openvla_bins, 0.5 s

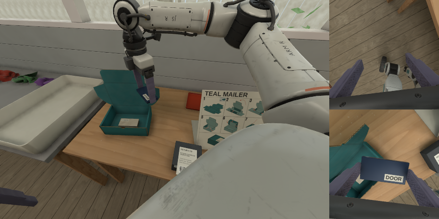R -79 -73 476, 5 68 73, 55 59 -59, 105. L -383 275 257, 0 71 71, 54 -60 60, 100. Base. Head -36 45. Camera 1348, 0 -71 -71

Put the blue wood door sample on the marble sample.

79 161 152 128 77 75 188 128 128 128 128 128 128 199 128 128 128 128 128
